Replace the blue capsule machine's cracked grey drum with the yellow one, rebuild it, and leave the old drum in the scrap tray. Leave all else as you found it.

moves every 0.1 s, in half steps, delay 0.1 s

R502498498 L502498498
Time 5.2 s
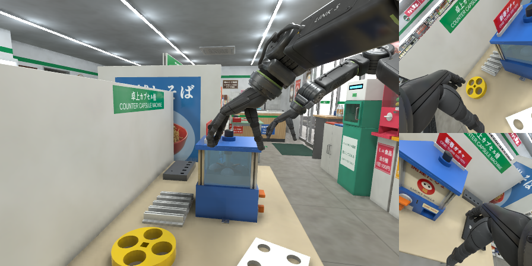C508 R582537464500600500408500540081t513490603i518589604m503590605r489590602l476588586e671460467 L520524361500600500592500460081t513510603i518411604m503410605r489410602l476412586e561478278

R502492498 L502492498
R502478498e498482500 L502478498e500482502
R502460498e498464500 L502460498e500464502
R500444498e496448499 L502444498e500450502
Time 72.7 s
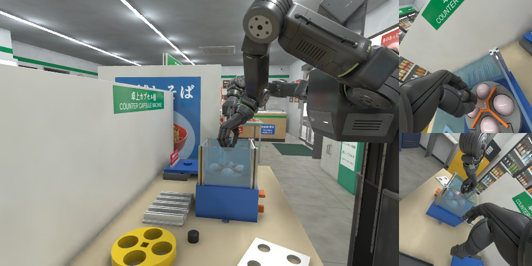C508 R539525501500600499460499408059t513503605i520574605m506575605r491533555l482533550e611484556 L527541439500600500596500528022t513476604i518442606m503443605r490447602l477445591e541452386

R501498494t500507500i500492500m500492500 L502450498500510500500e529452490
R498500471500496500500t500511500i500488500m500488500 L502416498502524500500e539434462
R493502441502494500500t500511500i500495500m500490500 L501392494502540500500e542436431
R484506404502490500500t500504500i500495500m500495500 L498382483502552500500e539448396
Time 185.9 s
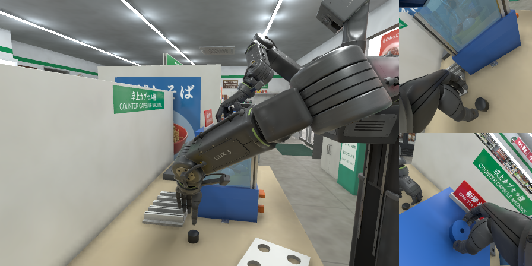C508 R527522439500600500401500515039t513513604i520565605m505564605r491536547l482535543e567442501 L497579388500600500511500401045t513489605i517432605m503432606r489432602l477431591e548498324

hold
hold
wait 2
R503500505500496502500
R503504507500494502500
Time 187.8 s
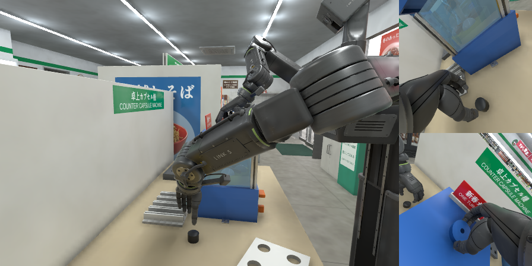C508 R527527440499600500401499512039t512513604i520565605m505564605r491536547l482535543e565445502 L497579388500600500511500401045t513489605i517432605m503432606r489432602l477431591e548498324

R504524501
R504520501
R503512503e495506493
hold
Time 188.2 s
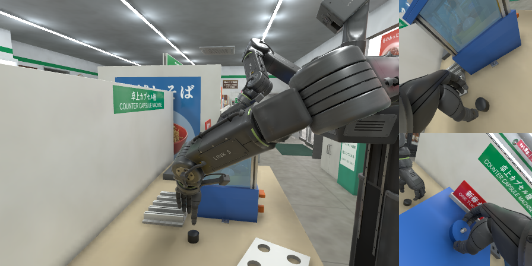C508 R527532440499600500401499512039t512513604i520565605m505564605r491536547l482535543e562448501 L497579388500600500511500401045t513489605i517432605m503432606r489432602l477431591e548498324

hold
hold
L503522503
L503546503
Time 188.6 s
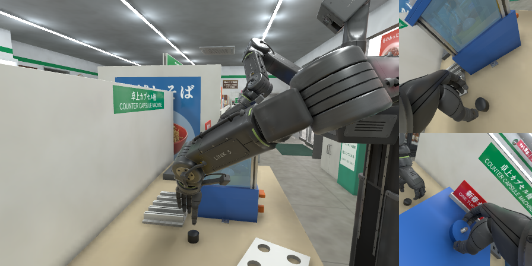C508 R527532440499600500401499512039t512513604i520565605m505564605r491536547l482535543e563447500 L497579388500600500511500401045t513489605i517432605m503432606r489432602l477431591e548499324

L503564503
L503566503
L503556503
L502542500
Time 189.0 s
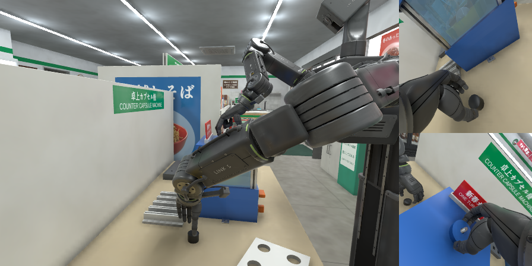C508 R527532440499600500401499512039t512513604i520565605m505564605r491536547l482535543e563447500 L497588388500600500511500401045t513489605i517432605m503432606r489432602l477431591e547504327

L502524500
hold
hold
L503498503
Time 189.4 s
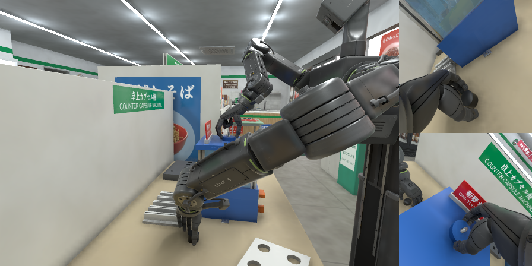C508 R527532440499600500401499512039t512513604i520565605m505564605r491536547l482535543e563447500 L497593388500600500511500401045t513489605i517432605m503432606r489432602l477431591e547508328

hold
hold
R502502500t501513498i499493499m500495499 Lt500495500i500506500m500506500r500506500l500507500
Rt499500500i500499500m500499500 Lt500489500i500511500m500512500r500511500l500513500
Rt500499500i500501500m500501500 Lt500488500i500512500m500513500r500512500l500513500
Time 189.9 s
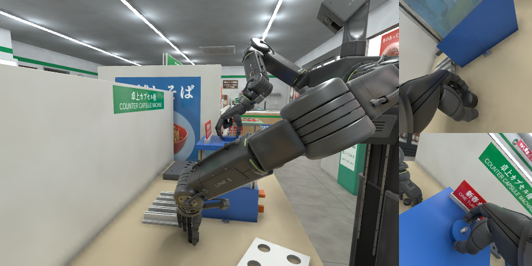C508 R527532440499600500401499512039t512513604i520565605m505564605r491536547l482535543e563447500 L497593388500600500511500401042t513488605i517433605m503434606r489433602l476432591e547508328

Rt500499500i500502500m500502500 Lt500489500i500508500m500506500l501506500
R503500503t500499500i500502500m500502500 Lt500499499i500501499r500506500l501504500
Rt500498500i500503500m500503500 Lt501492498i500504499m501502499r500504500
Rt501492500i500508500m500508500r500500502l500500501 Lt501485496i500508498m501505498
